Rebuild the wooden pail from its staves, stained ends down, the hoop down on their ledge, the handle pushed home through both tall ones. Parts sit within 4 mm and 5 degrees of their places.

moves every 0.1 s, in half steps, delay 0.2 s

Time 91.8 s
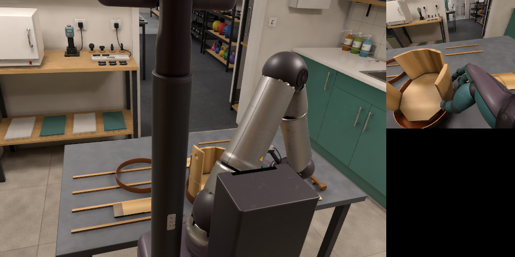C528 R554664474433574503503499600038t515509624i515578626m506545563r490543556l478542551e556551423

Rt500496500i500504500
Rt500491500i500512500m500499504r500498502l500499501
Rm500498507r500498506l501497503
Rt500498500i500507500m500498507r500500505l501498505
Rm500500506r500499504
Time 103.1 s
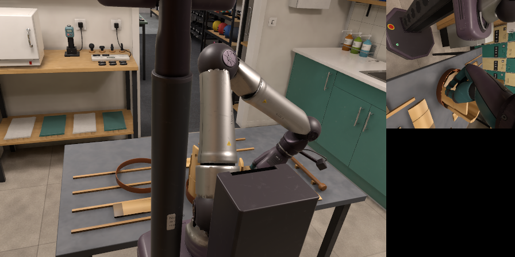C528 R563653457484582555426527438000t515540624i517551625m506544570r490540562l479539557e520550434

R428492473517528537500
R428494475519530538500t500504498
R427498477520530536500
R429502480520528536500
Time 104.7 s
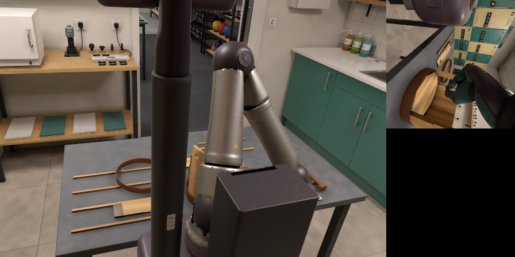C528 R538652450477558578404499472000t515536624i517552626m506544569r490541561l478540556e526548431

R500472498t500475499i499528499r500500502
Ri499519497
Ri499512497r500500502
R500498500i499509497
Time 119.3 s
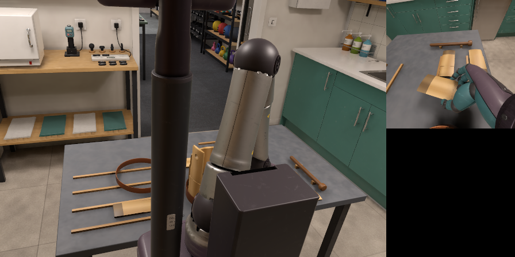C528 R573668485478576561597522508033t515514624i515580626m506544565r490540558l479540552e538544419

R511480457489534534500
R511482457489532534500
R513482456487532534500t501514499i501488499r500502499
R514484454487532536500
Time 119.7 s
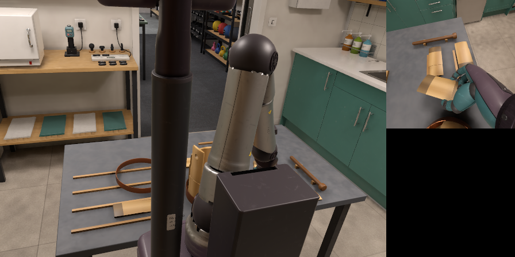C528 R575664477474575561589543485034t514513624i515580625m506545563r490541556l478541551e532540411

R513484456489534536500
R514486454489534536500
R511486455489534534500
R512486454489532534500
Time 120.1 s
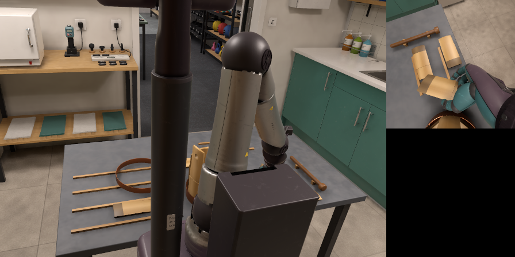C528 R577661470470573561574558466034t514514624i515580626m506545563r490543556l478541551e530539408

R508486453489532534500
R506484454489532536500
R501484455487534536500
R499484454487534536500
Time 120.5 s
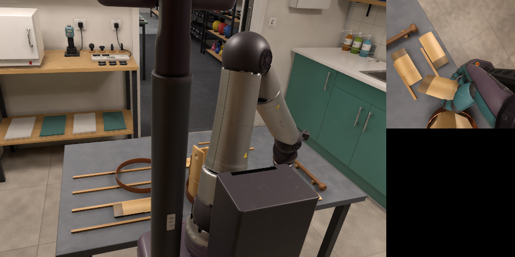C528 R579659462468571563554568450034t514514624i515580626m506545563r490543556l478541551e530539407

R493484455489532536500
R488484458489532534500
R481482460489532534500
R476482465489534536500
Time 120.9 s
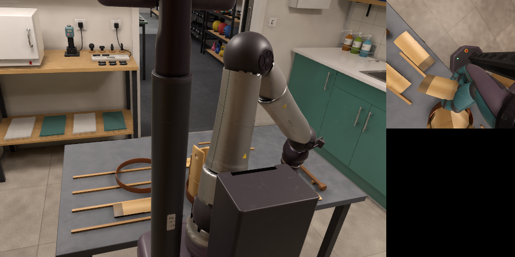C528 R578656455466569564528573437034t514514624i515580626m506545563r490543556l478541551e531539406

R469482469489534536500
R463484474489532536500
R460486479489532534500
R458486485489532534500
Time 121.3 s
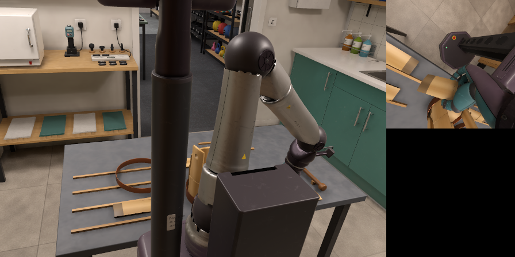C528 R574653450465566567501571430034t514514624i515580626m506545563r490543556l478541551e531538405

R455488490489534536500
R454488494489532536500
R453490496489532536500
R453490498489532536500
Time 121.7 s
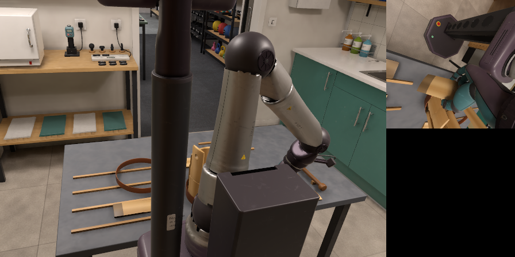C528 R567651448465564569473564428034t514514624i515580626m506545563r490543556l478541551e531538406

R453492498489534536500
R452492500489534536500
R452492502489534534500
R452492502491532535500
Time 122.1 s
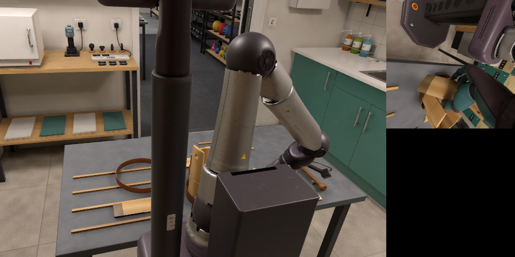C528 R560650447466562571451553431034t514514624i515580626m506545563r490543556l478541551e532539406

R452492502491532535500
R454492503491532537500
R454494503489534536500
R453494505489534536500
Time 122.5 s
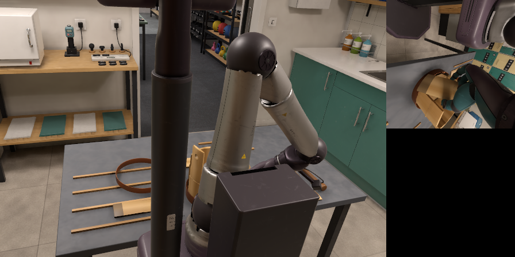C528 R551648448468559574427535441034t514514624i515580626m506545563r490543556l478541551e532539408

R451498504489534536500
R450498504489534536500
R455508507490530532500
R462520511493524527500
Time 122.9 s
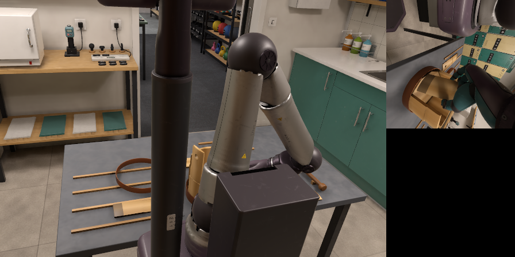C528 R544647449471558576412515455034t514514624i515580626m506545563r490543556l478541551e533540409

R473524510496516517500
R486518507498510510500
R493508502
hold
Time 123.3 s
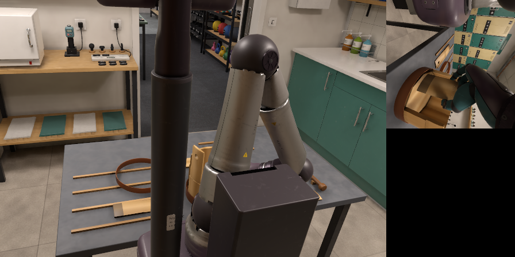C528 R538650451473557577406500467034t514514624i515580626m506545563r490543556l478541551e536541414

hold
hold
R500500500498500500500
R500502502496500499500
R499506504494500499500
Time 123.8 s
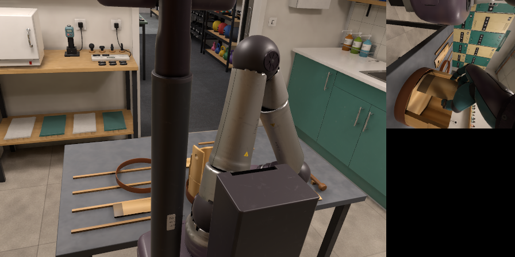C528 R537651451473558577405499468034t514514624i515580626m506545563r490543556l478541551e536541414

R500510502
R500512500
R502514500
R500514500
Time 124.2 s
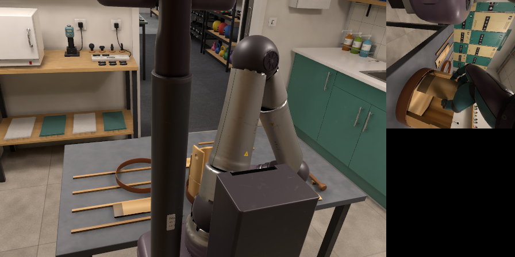C528 R537652451474560576405499468034t514514624i515580626m506545563r490543556l478541551e536542415

R500514500
R500514498
R500514498
R500514498
